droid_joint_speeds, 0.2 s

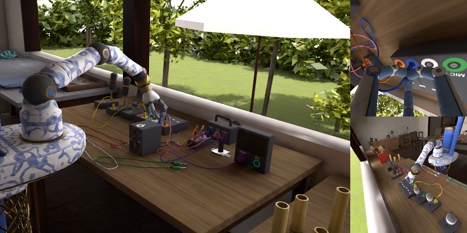R joints -21 68 -7 52 -28 64 -9, 685 74 828, 15 -49 -86, 78 59 -20, 2, tips 0 -12 130, 4 2 127, -10 5 131. Torso joints 515. Base. Camera -415 -1159 1376, 67 68 -31, 72 -69 5

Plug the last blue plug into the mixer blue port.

[-0.03, -0.10, -0.02, 0.05, -0.01, 0.02, 0.01, 1.00, 0.000, -0.011, 0.008, 0.013, 0.009, 0.011, -0.020, 0.009, 0.015, -0.001, 0.000, 0.000, 0.00]
